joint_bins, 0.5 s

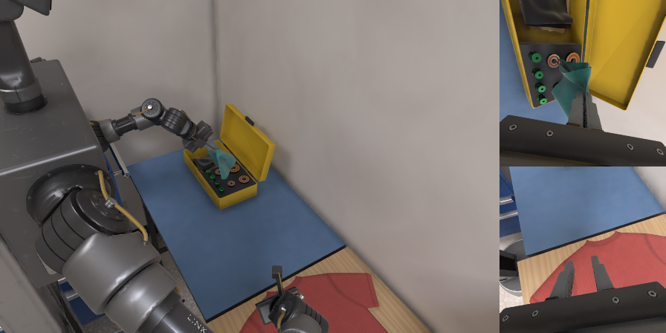R joints 40 61 -77 104 -32 -4 30, 435 -277 156, 24 57 -79, 97 -17 17, 30. L joints 11 30 -5 104 -53 -51 150, 569 324 219, 67 -14 -73, 72 -15 68, 2. Torso joints 930. Base. Camera 88 -672 1072, 41 64 -65, 85 -52 3

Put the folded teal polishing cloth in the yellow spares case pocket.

128 128 128 128 128 128 128 70 140 142 138 82 143 147 114 0 128 128 128 128
